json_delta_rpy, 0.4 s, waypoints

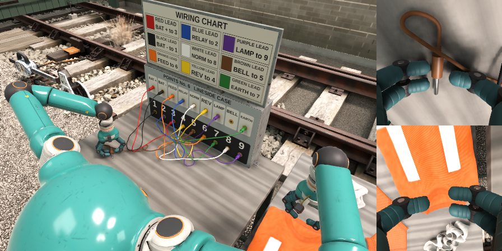R 394 -448 1034, -1 0 -100, 18 98 0, 21, tips 0 -20 129, 12 18 131, -12 19 130. L 330 360 857, -2 0 -100, 87 -50 -2, 21, tips 0 20 130, 12 -18 131, -12 -19 131. Base. Camera -148 -446 1705, 63 48 -62, 61 -79 1

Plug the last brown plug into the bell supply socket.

{"right": {"position": {"x": 0.2, "y": -0.2, "z": 0.2}, "thumb": {"thumb_x": 0.0, "thumb_y": -0.4, "thumb_z": 0.6}, "index": {"index_x": 0.0, "index_y": 0.7, "index_z": 0.1}, "middle": {"middle_x": 0.0, "middle_y": 0.5, "middle_z": 0.2}}, "left": {"position": {"x": 10.1, "y": 17.3, "z": -4.2}, "rotation": {"roll": 0.0, "pitch": -0.1, "yaw": 0.1}, "thumb": {"thumb_x": 0.0, "thumb_y": 0.2, "thumb_z": 0.0}, "index": {"index_x": 0.0, "index_y": 0.1, "index_z": 0.1}, "middle": {"middle_x": 0.0, "middle_y": -0.5, "middle_z": 0.5}}, "base": {"forward": 0.1, "left": 0.0, "turn_left": 0.0}}
